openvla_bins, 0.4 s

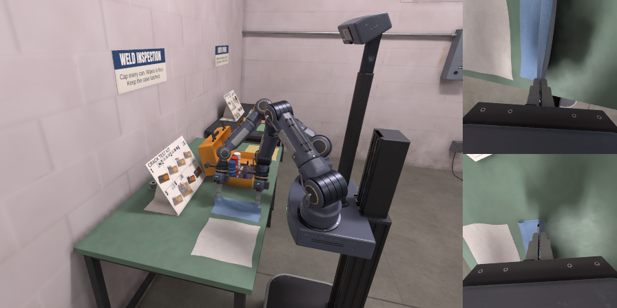R -67 215 1356, -12 99 9, 28 -5 96, 2. L 131 245 1298, -12 99 8, 28 -5 96, 2. Base. Camera 804, 2 -92 -40

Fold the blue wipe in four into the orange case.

133 136 152 112 125 133 7 133 136 151 114 126 132 6 128 128 128
